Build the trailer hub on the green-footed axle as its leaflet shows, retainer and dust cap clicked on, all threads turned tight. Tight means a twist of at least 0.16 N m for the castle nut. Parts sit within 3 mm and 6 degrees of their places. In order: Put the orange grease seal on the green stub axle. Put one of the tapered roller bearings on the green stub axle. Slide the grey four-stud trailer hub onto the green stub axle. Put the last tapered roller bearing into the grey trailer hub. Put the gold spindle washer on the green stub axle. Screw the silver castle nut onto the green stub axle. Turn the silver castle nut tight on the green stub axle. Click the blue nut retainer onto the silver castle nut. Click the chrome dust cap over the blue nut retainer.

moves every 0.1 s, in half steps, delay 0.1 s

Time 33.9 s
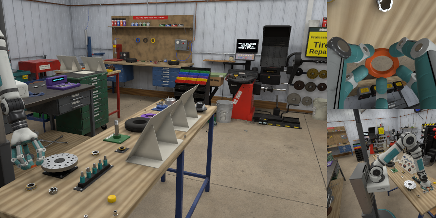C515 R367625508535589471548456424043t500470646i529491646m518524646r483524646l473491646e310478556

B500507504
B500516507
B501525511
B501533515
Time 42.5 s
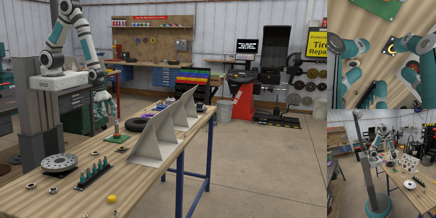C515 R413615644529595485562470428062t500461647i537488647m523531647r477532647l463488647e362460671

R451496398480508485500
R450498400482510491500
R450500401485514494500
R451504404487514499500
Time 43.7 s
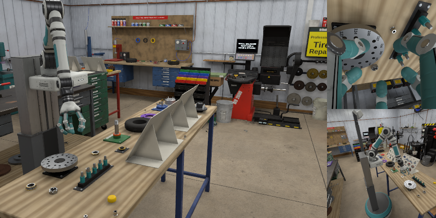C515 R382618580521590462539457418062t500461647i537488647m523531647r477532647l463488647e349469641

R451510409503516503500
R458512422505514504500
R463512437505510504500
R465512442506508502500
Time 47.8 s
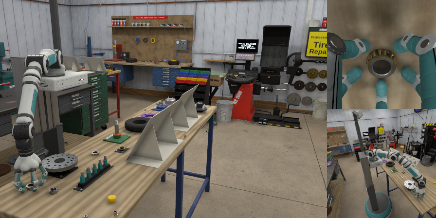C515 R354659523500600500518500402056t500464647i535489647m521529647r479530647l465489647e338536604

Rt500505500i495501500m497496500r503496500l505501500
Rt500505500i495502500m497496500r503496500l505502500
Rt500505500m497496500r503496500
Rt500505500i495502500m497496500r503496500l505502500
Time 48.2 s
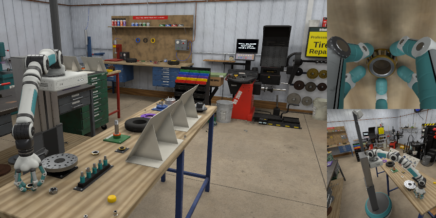C515 R354659523500600500518500402045t500470647i529490647m518525647r482525647l471490647e338536604

Rt500505500i495502500m497496500r503496500l505502500
Rt500505500i495502500m497496500r503496500l505502500
Rt500500499i498501500m500500499r503496500l505502500
Rt500504498i495501498m497495498r503496498l504501498
Rt500508496i490503495m493490495r506491495l509503495
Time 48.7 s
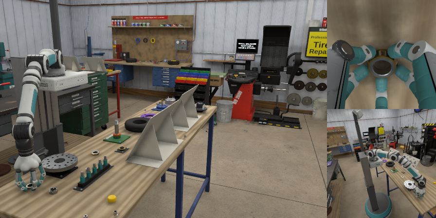C515 R354658523500600500518500402038t500474647i526491647m516523647r485522647l475492647e338536604

Rt500511496i486504493m491488494r508489493l512504493
Rt500508497i489504495m494491495r506491495l510503495
R498492504
R498480504l509502496
R501460507496500498500
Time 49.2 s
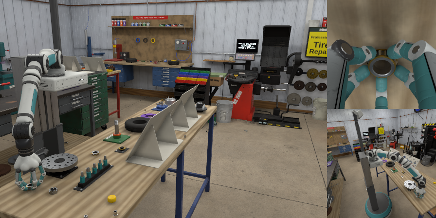C515 R354657523500600500518500402036t500474647i525492646m516522646r485521646l476493646e338534604

R506438518493500497500
R512430533486500497500
R517438548480500496500t500510496i488505494m493489495r508490494l511502495
R518446555478500495500t500511495i485505493m492487494r509488493l514503494
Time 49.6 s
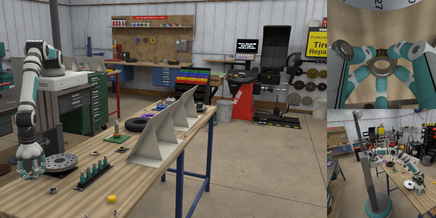C515 R356644529502599490518490402036t500474647i525492646m515522646r485521646l476493646e339512608

R522446563474500494500
R525442571473500491500
R528442579474500489500
R531446582476500490500
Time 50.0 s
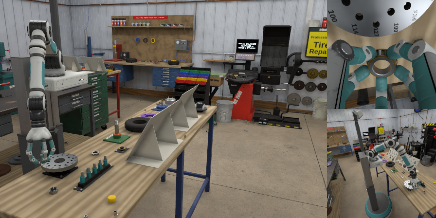C515 R362632543508595470516469406036t500474647i525492646m515522646r485521646l476493646e342490619

R529456577480500492500
R522472557488500493500
R514484538493498495500
R513488531497498497500
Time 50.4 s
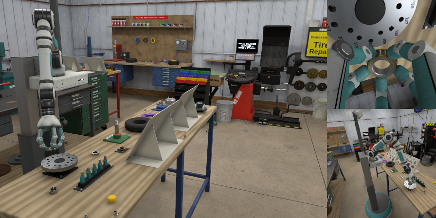C515 R368625556513590459515458411036t500474647i525491646m515522646r485521646l476493646e343480627

R513488531498500495500
R513488531496500494500i486506493m493487493l513502494
R512488533495498496500
R523486550496498494500
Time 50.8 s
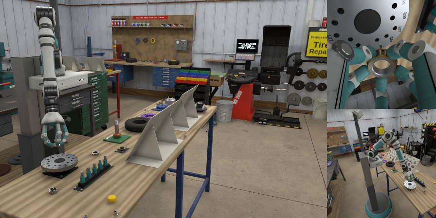C515 R370623561516589457514455412036t500474647i525492646m515522646r485520646l476492646e344476631

R535482577495498491500
R545482596497498490500
R547484601500498489500
R549488602503496488500
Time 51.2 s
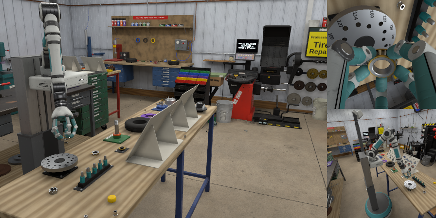C515 R380620580523587456512452413036t500474647i525492646m515522646r485520646l476492646e349470639

R547492601505496489500
R548492600506496490500
R548492600510496491500
R548492600512496492500
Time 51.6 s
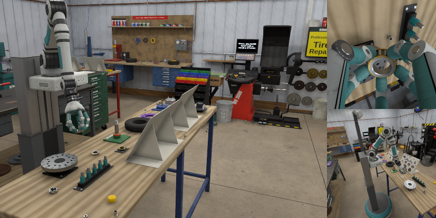C515 R391618602530587460511456411036t500474647i525492646m515522646r485520646l476492646e355466649

R546494599514496493500
R547494597517496496500m494487494r509489493l514501494
R546494599520496499500
R548494598521498502500
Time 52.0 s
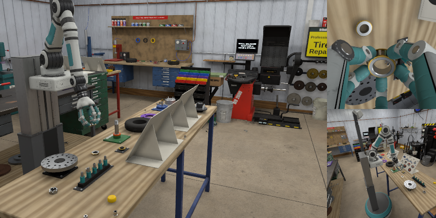C515 R402617623533590471512466407035t500474647i525492646m516521646r485520646l476492646e360463659

R548496600521498507500
R548494598523498512500
R547494595523498518500
R546496593521498522500
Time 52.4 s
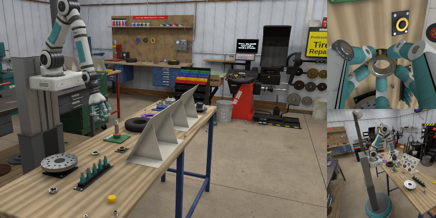C515 R412617645526596486515482403035t500474647i525492646m516521646r485520646l476492646e364461670

R547498597520498525500
R544498592516498528500
R537498574513500527500
R526498552509500519500
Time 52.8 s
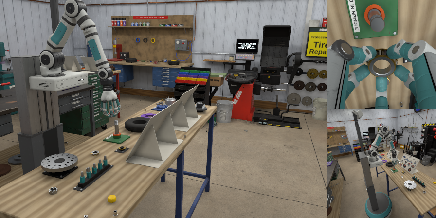C515 R421617664506600498517497402035t500474647i525492646m516521646r485520646l476492646e371464678

R513498531506500511500
R505496515504500506500
R500496504501500503500t500512494r508490494l513501494
hold
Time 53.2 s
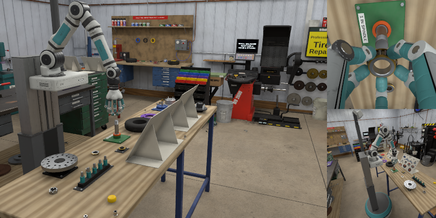C515 R423617669500600500517500402035t500474647i525492646m516521646r485520646l476492646e374465680

R498498499
hold
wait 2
R495500496
hold
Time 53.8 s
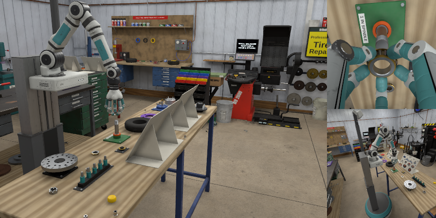C515 R423617669500600500518500402035t500474646i525492646m516521646r485520646l476492646e374466680

R497498497
hold
hold
R499508502i485507492m494486493r507490494
R500518506
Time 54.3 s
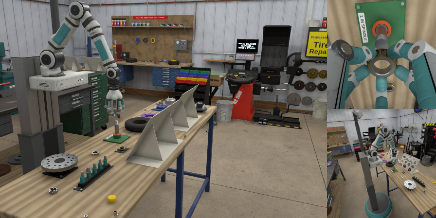C515 R423618669500600500517500402035t500474646i525492646m516521646r485520646l476492646e375466679

R502530512
R502536512
R501532507
R498526504
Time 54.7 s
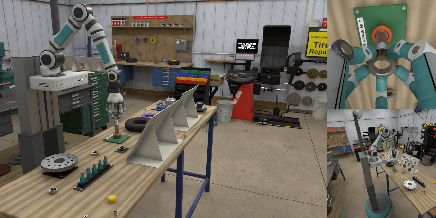C515 R424624671500600500518500402035t500474646i525492646m516521646r485520646l476492646e380471680

R496524500
R496524498
R498534499
R498540499
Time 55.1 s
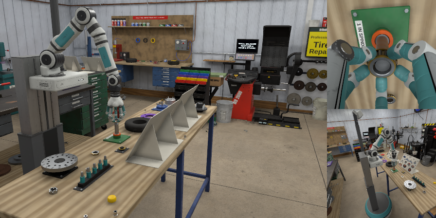C515 R424630671500600500517500402035t500475646i525492646m516522646r485520646l476492646e385475679

R496542500
R497542501
R497544501
R497542501
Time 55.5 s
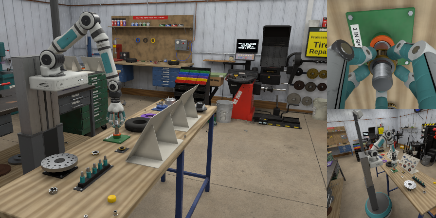C515 R424640671500600500517500402035t500475646i525492646m516522646r485521646l476492646e391482677

R497534501
R497526501
R497518501
R497514501
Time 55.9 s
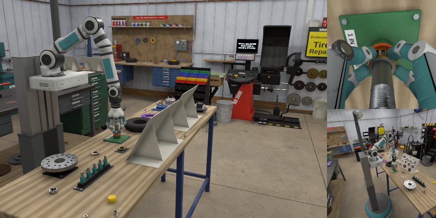C515 R424647671500600500517500402035t500475646i525492646m516522646r485521646l476492646e395488677

hold
Rt500510495i486505493l513502494
R498502499
hold
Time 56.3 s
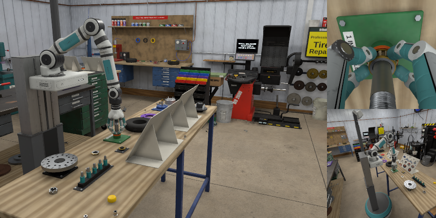C515 R424648671500600500517500402036t500475646i525492646m516522646r485521646l476492646e395488677

Rt500508497i489504495m496489495r506492496l510501496
Rt500503499i496502499m498496499r502497499l503500499
R497500501500502500500t500499500i501500500m500501500r500501500l499500500
R497500501500500500500
R498498499t500499500i501500500m501500500r500500499
R496488498t500499500m501500500r499500500l500499500
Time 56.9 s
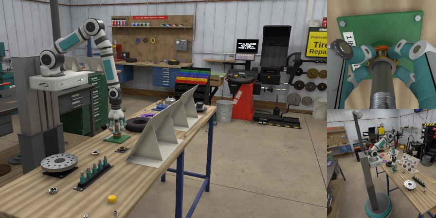C515 R424648671500600500517500402040t500473646i526492646m516524647r484523646l474492646e395488677

R496472498t500497500i503499500m502502500r498502500l498498500
R498446499t500493500i507498500m504505499r496505500l493497500
R496424498t500489500i510496500m506507500r494508500l490497500
R496406498t500489500i510496500m506508500r494509500l489497500
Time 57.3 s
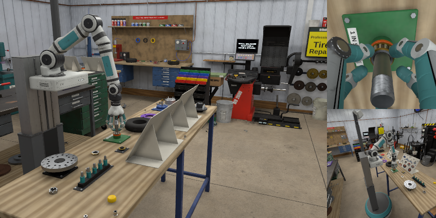C515 R424638671500600500517500402051t500467646i532490646m520528646r481527646l469490646e389480678

R498398499500498500500
R504402500500494496500
R510412502499490493500m501501500
R518428503496486488500
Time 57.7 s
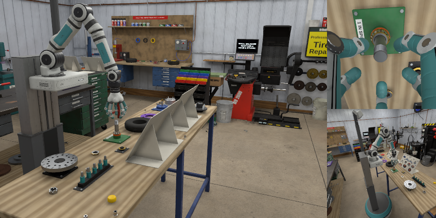C515 R425617671504600499522499402065t500460646i538487646m524533646r476533646l462488646e374466681

R528440505494480482500
R537450504494474478500
R545458506494472478500
R553476507493472480500
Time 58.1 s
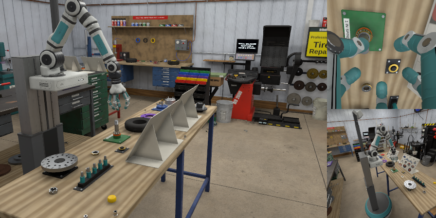C515 R434606673519598497538490408065t500460646i539487646m524533646r476533646l461488646e366460684

R563496509491470479500
R574514509491470481500
R578526510490470483500
R573526511489468485500
